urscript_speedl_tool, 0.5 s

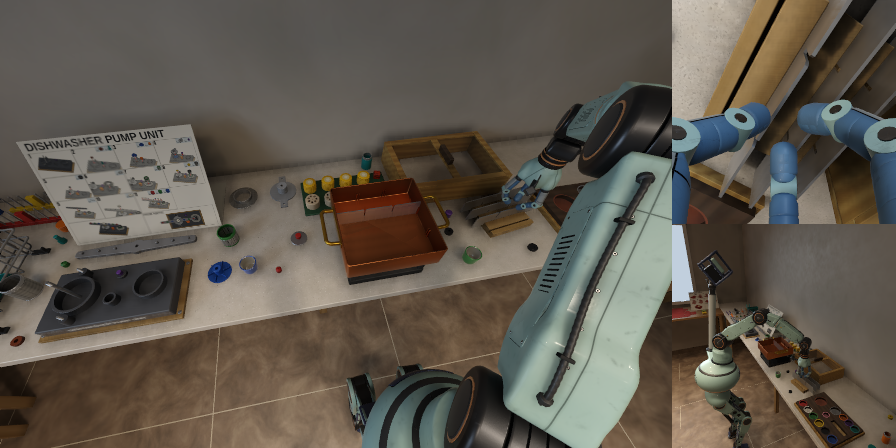R 533 584 493, 0 100 -1, -31 1 95, 20, tips 0 -18 147, 16 9 146, -15 9 146. Base. Head -10 55. Camera 674, 0 82 57, 100 0 0

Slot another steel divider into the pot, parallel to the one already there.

speedl(in_tool([0.002, -0.001, 0.070, 0.00, 0.00, 0.01]), a=5)
rq_move(219)
set_thumb([0.000, 0.000, 0.000])
set_index([0.000, 0.000, 0.000])
set_middle([0.000, 0.000, 0.000])
set_base([0.000, 0.000, 0.000])
set_head([0.00, 0.00])
